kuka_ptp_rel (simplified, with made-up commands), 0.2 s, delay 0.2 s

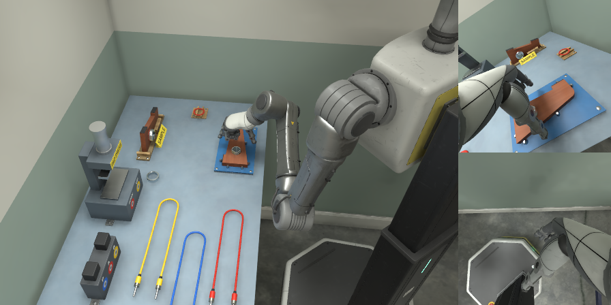R joints -41 48 -39 105 14 -32 114, 82 -330 632, -5 72 -69, 26 -66 -70, 104, tips 9 -10 133, 25 112 135, 6 113 135, -11 113 131. L joints 2 11 -28 120 -24 -99 74, 494 231 888, 11 -10 -99, -67 -74 0, 73, tips 9 10 133, 17 -111 135, 6 -47 81, -11 -43 73. Torso joints 826. Base. Camera -371 835 1904, 58 -38 -72, -55 -83 0

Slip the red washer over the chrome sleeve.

L: PTP_REL {A1 2.69, A2 -0.40, A3 2.12, A4 -1.80, A5 1.77, A6 0.15, A7 -0.32}
L: GRIP(57.8)
L: SET_thumb({thumb_x 1.1, thumb_y -7.0, thumb_z -0.7})
L: SET_index({index_x 0.0, index_y 6.4, index_z -0.6})
